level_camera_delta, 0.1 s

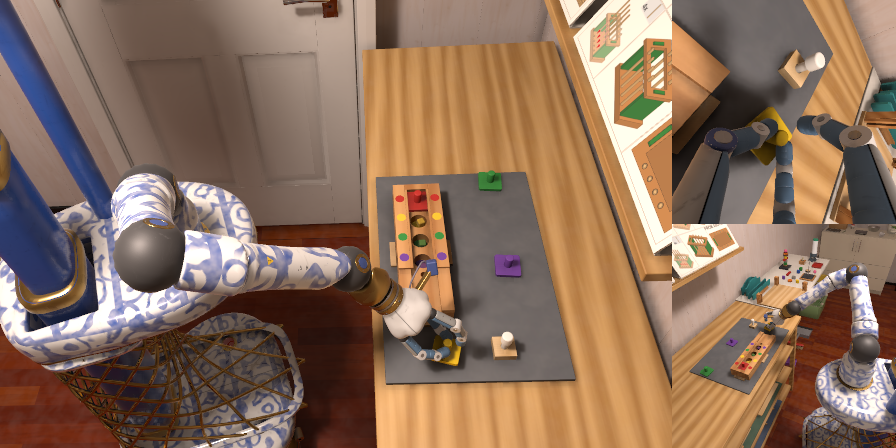R 141 1030 515, 68 71 -18, 12 -34 -93, 20, tips 0 -16 148, 20 12 146, -13 8 147. Base. Camera 1093, -5 79 61, 100 6 0

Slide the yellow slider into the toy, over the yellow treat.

R492473536499491497485t500504498i500500500m506493496 B500500500
